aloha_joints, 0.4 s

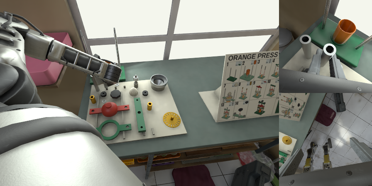R joints 124 33 -109 73 -63 99 -143, 505 -212 407, 0 0 -100, 0 -100 0, 110. L joints 81 79 -120 113 26 -84 -49, 358 524 97, 23 73 -64, 96 -29 0, 19. Torso joints 467. Base. Head 41 48. Camera 100 52 539, 50 44 -74, 66 -75 0
[1.414, 1.379, -2.093, 1.978, 0.449, -1.462, -0.863, 0.17, 2.171, 0.580, -1.908, 1.277, -1.101, 1.723, -2.493, 1.00, 0.467, 0.000, 0.000, 0.000, 0.722, 0.837]

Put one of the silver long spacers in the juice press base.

[1.562, 1.485, -1.943, 2.026, 0.563, -1.537, -1.146, 0.00, 2.171, 0.580, -1.908, 1.277, -1.101, 1.723, -2.493, 1.00, 0.467, 0.000, 0.000, 0.000, 0.721, 0.837]
